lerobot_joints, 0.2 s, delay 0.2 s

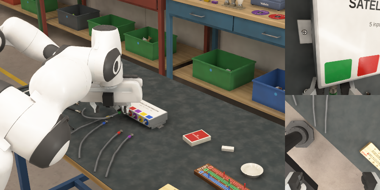R joints 127 -33 -87 108 -33 70 -188, 586 -96 269, 5 10 -99, 84 -54 -1, 80. L joints -13 41 20 95 3 30 12, 795 282 35, 26 -25 -93, 20 -93 31, 21. Camera 49 -1336 968, 42 80 -44, 88 -48 -3
{"right_j1.pos": 126.6, "right_j2.pos": -33.4, "right_j3.pos": -87.0, "right_j4.pos": 108.3, "right_j5.pos": -33.0, "right_j6.pos": 70.1, "right_j7.pos": -188.3, "right_grip.pos": 100, "left_j1.pos": -12.5, "left_j2.pos": 41.2, "left_j3.pos": 19.8, "left_j4.pos": 94.9, "left_j5.pos": 3.2, "left_j6.pos": 29.7, "left_j7.pos": 12.0, "left_grip.pos": 26}

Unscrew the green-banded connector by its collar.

{"right_j1.pos": 126.5, "right_j2.pos": -33.4, "right_j3.pos": -87.0, "right_j4.pos": 108.3, "right_j5.pos": -33.0, "right_j6.pos": 70.1, "right_j7.pos": -188.4, "right_grip.pos": 100, "left_j1.pos": 11.5, "left_j2.pos": 43.6, "left_j3.pos": -2.8, "left_j4.pos": 83.5, "left_j5.pos": -20.8, "left_j6.pos": 48.8, "left_j7.pos": 33.1, "left_grip.pos": 26}
